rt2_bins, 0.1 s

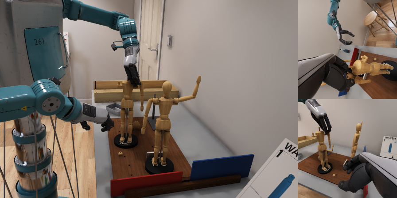R 345 -133 983, -19 54 -82, 94 34 0, 33, tips 15 23 125, 24 71 126, 6 71 125. L 428 103 1074, 38 10 -92, -6 100 8, 11, tips 16 -32 124, 25 -58 126, 7 -57 125. Base. Camera 585 -727 1333, -12 92 -36, 99 15 6

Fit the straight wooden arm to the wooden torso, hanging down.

0 128 128 128 128 128 128 166 128 128 128 128 128 128 128 128 128 128 128 127 128 126 128 254 128 128 128 128 128 128 128 128 128 128 128 128
